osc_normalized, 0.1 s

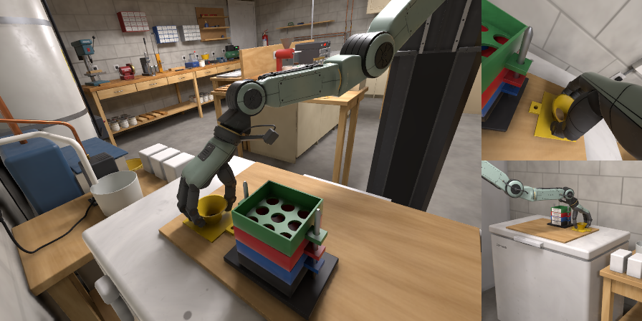R 751 -404 39, 0 0 -100, 90 -44 0, 49, tips 20 24 148, 28 94 149, 5 90 150, -16 89 145. Camera 1037 -111 373, -72 -51 -46, -53 84 -10

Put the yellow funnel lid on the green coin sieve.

[0.000, 0.000, 0.035, 0.000, 0.000, 0.000, 0.41, 0.000, 0.000, 0.000, 0.000, 0.000, 0.000, 0.000, 0.000, 0.000, 0.000, 0.000, 0.000]
